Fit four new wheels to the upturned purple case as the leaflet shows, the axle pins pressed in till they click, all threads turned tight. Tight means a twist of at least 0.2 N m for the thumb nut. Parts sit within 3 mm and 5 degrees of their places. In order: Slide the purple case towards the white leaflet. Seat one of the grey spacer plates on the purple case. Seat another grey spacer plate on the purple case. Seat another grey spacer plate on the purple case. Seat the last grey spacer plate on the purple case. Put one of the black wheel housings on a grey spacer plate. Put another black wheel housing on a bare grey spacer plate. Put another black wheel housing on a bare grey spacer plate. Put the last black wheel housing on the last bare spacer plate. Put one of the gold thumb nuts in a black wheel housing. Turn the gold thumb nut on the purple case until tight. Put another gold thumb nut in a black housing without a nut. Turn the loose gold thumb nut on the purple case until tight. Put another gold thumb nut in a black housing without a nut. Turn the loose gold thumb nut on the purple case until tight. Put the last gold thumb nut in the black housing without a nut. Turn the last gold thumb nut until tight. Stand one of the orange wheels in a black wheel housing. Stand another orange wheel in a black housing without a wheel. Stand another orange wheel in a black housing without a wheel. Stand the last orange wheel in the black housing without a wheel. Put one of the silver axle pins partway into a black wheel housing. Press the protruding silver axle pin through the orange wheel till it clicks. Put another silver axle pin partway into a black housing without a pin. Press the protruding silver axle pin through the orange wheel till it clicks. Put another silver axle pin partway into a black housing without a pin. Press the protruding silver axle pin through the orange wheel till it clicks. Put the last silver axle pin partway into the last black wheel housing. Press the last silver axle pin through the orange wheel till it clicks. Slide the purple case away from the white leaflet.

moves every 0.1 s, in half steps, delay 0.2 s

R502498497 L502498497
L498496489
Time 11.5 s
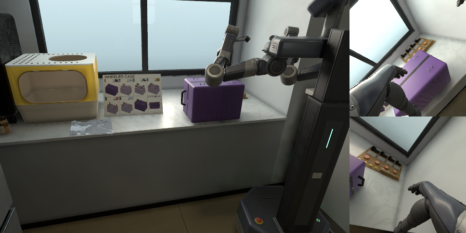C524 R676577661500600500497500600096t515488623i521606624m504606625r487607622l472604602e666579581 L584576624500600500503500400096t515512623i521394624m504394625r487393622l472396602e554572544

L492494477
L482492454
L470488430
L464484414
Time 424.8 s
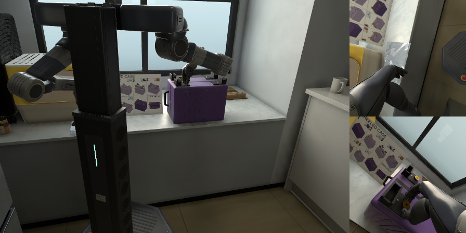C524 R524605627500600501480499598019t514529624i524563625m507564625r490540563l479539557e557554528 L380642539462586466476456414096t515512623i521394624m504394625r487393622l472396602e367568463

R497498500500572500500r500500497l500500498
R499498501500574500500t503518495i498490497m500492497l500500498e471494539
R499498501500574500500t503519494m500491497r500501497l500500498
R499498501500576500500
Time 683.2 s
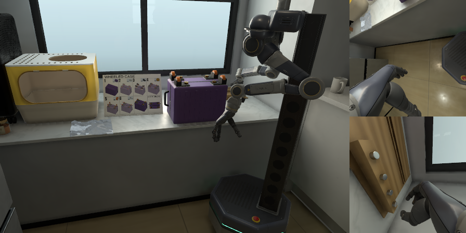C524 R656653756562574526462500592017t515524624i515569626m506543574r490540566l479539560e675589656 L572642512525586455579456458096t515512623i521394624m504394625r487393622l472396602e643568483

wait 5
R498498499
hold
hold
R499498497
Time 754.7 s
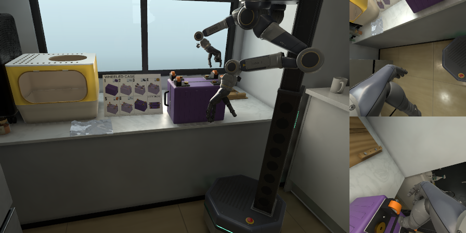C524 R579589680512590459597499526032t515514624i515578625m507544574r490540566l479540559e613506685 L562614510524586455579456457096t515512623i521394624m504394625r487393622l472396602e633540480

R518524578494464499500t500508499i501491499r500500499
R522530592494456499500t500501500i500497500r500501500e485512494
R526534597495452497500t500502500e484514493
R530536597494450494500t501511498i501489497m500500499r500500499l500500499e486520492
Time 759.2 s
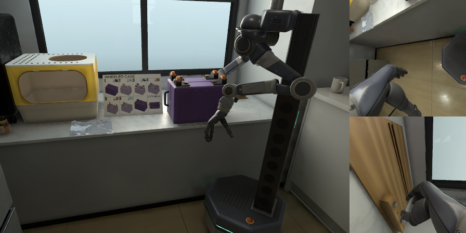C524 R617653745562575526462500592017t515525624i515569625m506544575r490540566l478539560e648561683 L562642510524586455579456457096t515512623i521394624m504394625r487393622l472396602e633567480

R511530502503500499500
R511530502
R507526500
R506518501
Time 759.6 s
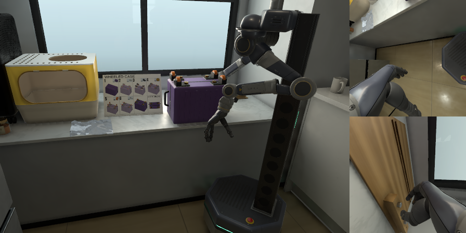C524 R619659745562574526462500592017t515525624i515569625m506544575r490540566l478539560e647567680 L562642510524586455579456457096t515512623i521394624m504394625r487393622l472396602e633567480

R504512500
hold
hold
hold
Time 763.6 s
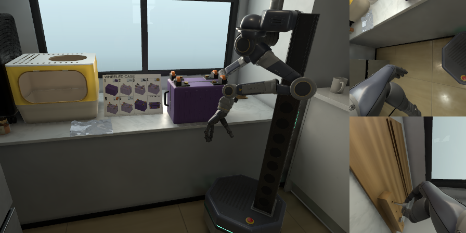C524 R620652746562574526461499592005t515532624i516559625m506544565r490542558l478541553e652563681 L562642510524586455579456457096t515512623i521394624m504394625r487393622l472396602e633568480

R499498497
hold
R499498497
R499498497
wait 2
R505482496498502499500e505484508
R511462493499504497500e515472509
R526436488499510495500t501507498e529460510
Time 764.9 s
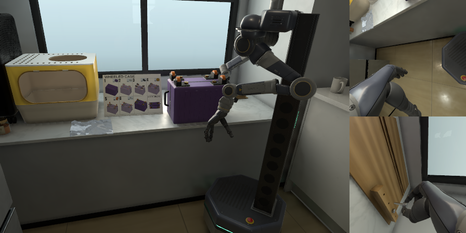C524 R626638742567572519470503595004t515533624i516559625m506544565r490542558l478541553e660552683 L562642510524586455579456457096t515512623i521394624m504394625r487393622l472396602e633568480

R578440435483538481500t501510497i502489497e530468497
R576448424481540482500t501512496i502488496r500501499l500500499e525472497
R575454414477544479500t501513496i501487495r500501499e525480494
R568460405475546480500m500501499
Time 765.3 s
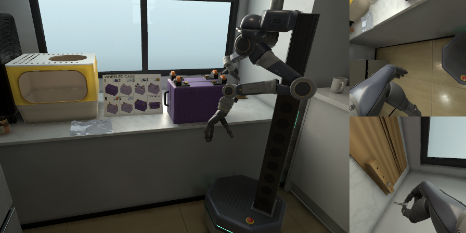C524 R643624729577563493496516599004t515533624i516559625m506544563r490542557l478541552e668545682 L562642510524586455579456457096t515512623i521394624m504394625r487393622l472396602e633568480

R558464399474546485500
R547470393473546486500i502487496e519490492
R538474390470548487500e508462502
R525474392468548490500e494448510
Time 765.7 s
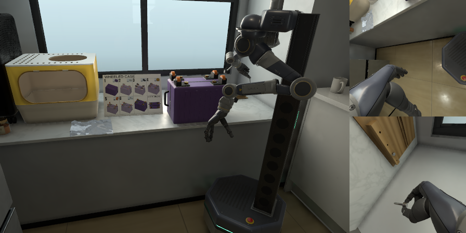C524 R658615704574548453534534588004t515533624i516559625m506545563r490543556l478541551e674543680 L562642510524586455579456457096t515512623i521394624m504394625r487393622l472396602e633568480

R512476391469548493500e492446509
R499480392470548496500t501511497i502488496e488456509
R488482395468550499500t501510497i502489496e491466507
R476486400468550502500i502490496e502486501
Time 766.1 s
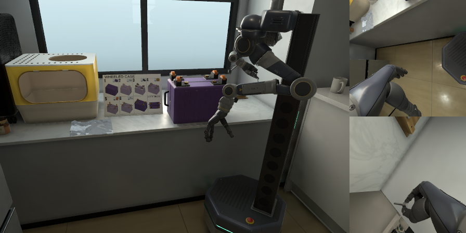C524 R661610682557532425560546565004t515533624i516559625m506545562r490543556l478541551e673532681 L562642510524586455579456457096t515512623i521394624m504394625r487393622l472396602e633568480

R466488405469550505500t501509498i501491497e513508494
R455490411467552508500t501510497e517514491
R446490419468554511500t501512496i502488496e518520490
R436492432470554515500
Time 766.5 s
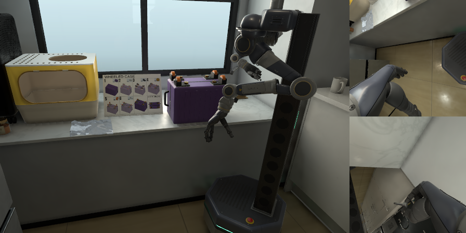C524 R652606658521510403576561522004t515533624i516559625m506545562r490543556l478541551e675532680 L562642510524586455579456457096t515512623i521394624m504394625r487393622l472396602e633568480

R428494441471552518500i502487496
R424496455473552521500
R423498466475552522500
R422500479477552523500
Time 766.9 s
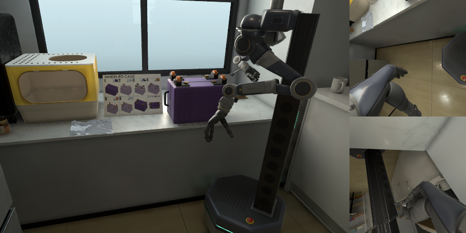C524 R638604646487491401571569485004t515534624i516559626m506545562r490543556l478541551e681540675 L562642510524586455579456457096t515512623i521394624m504394625r487393622l472396602e633567480

R423500492481550524500t501510497i502489496e524550468
R428502504485550526500t501509498e520552466
R430504512486548527500i502490497e517554464
R438506514490542524500e510550468
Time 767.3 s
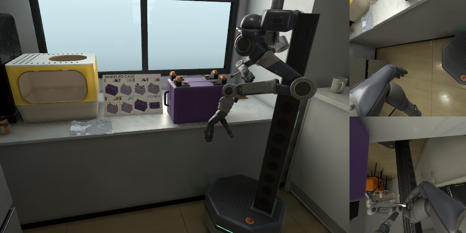C524 R619603644453468418541575448004t515533624i516559625m506545562r490543556l478541551e687552668 L562642510524586455579456457096t515512623i521394624m504394625r487393622l472396602e633568480

R445506514493532519500i501491497
R456504507496520511500t501507498i501492497
R466502498t500503499i500496499m500499501r500500501
R478500494m500499503r500499502l501500502
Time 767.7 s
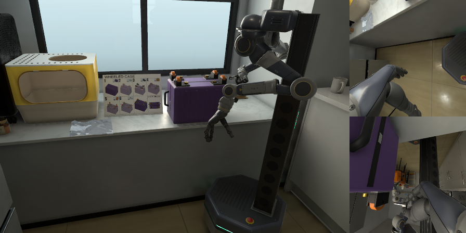C524 R607604647441456432517575437004t515533624i516559626m506545562r490543556l478541551e687561663 L562642510524586455579456457096t515512623i521394624m504394625r487393622l472396602e633568480

R489500496m500499504r500499503l501499503
R495500497500502500500
R499500497
hold
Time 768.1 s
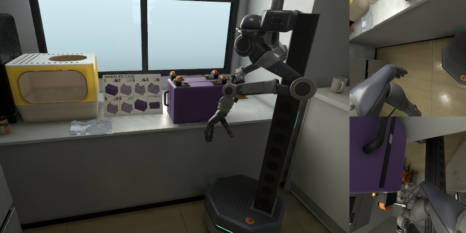C524 R603604647440456433515575436004t515533624i516560626m506544566r490542559l478541553e686563664 L562642510524586455579456457096t515512623i521394624m504394625r487393622l472396602e633568480

hold
Rm500500502r500499501
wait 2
R498498499501496498500
R496498500501494498500
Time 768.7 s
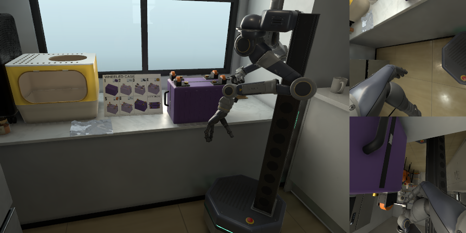C524 R603604647439456434515575436004t515533624i516560626m506544568r490541560l478540554e686563663 L562642510524586455579456457096t515512623i521394624m504394625r487393622l472396602e633568480

R494498499501494498500
R495500497501494498500
R497500498
hold
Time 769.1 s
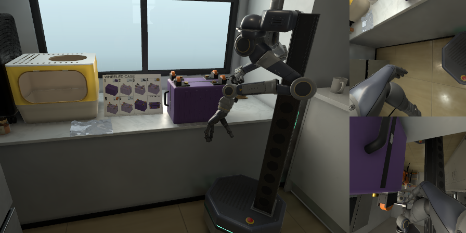C524 R602604646442457431519575437004t515533624i516560626m506544568r490541560l478540554e684562666 L562642510524586455579456457096t515512623i521394624m504394625r487393622l472396602e633568480

hold
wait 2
R498498499
R497498498501502498500
R495498497
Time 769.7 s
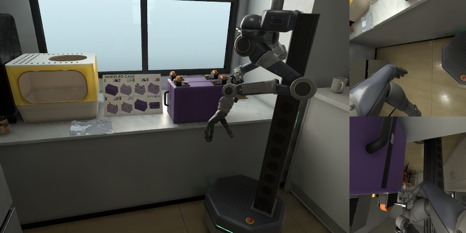C524 R602604647442457431519576437004t515533624i516560626m506544568r490541560l478540554e684562666 L562642510524586455579456457096t515512623i521394624m504394625r487393622l472396602e633568480

hold
R498500496
R495500497
hold
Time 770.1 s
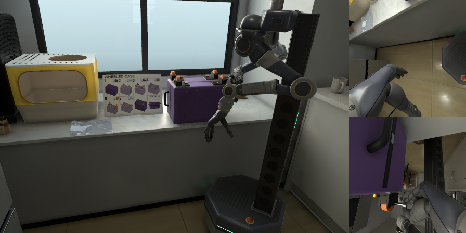C524 R601604646441458431519576437004t515533624i516560626m506544568r490541560l478540554e684562666 L562642510524586455579456457096t515512623i521394624m504394625r487393622l472396602e633568480

R497498498
hold
R498498496
hold
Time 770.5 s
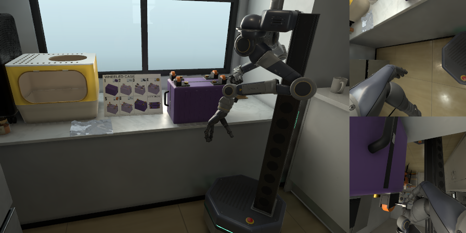C524 R600604646441458431519576437004t515533624i516560626m506544568r490541560l478540554e684562666 L562642510524586455579456457096t515512623i521394624m504394625r487393622l472396602e633568480

hold
hold
R497500498
R494500499
R492500498
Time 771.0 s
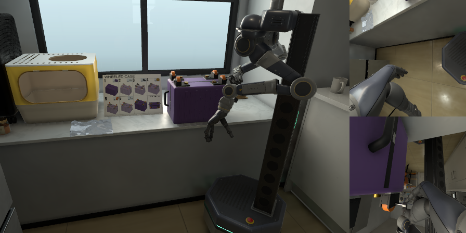C524 R600604646441458431519576437004t515533624i516560626m506544568r490541560l478540554e683562666 L562642510524586455579456457096t515512623i521394624m504394625r487393622l472396602e633568480

R491498495
R493498496
R495500497
R497500498
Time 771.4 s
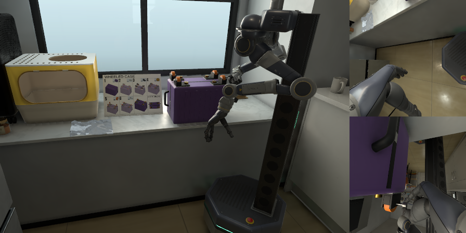C524 R598604645441458431519576437004t515533624i516560626m506544568r490541560l478540554e682563667 L562642510524586455579456457096t515512623i521394624m504394625r487393622l472396602e633568480

hold
hold
Rt500502499i500497499
Rt499500500i500499500
Rt500499500i500502500
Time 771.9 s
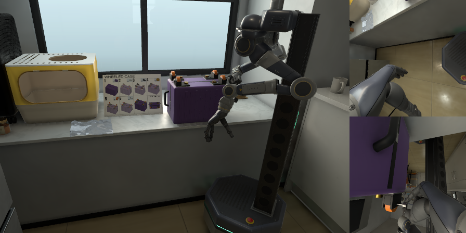C524 R598604645441458431519576437005t515532624i516560626m506544568r490541560l478540554e682563667 L562642510524586455579456457096t515512623i521394624m504394625r487393622l472396602e633568480

Rt500497500i499503500
R503500499t501496500i500504500
R504500500t500492500i499509500m500500501r500500501l500500501
R510502503t501495500m500500502r500500502l500500502
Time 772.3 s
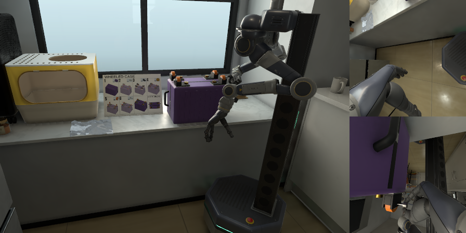C524 R598604645441458431519576437009t514530624i515562626m506544568r490541560l478540554e682563667 L562642510524586455579456457096t515512623i521394624m504394625r487393622l472396602e633568480

R515504506t500497500i500505499m500500502r500500503
R520506510m500500502l500500502
R523506512m500500502r500500502
R519504511m500500502r500500502l500500502
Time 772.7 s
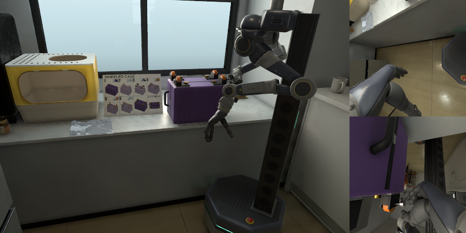C524 R601605647441458431519576437017t515524624i515570625m506544571r490541563l478540556e683563666 L562642510524586455579456457096t515512623i521394624m504394625r487393622l472396602e633568480

R512502507m500500502
R505500503i500499500
R503500499m500500502r500499501
Rl501499501
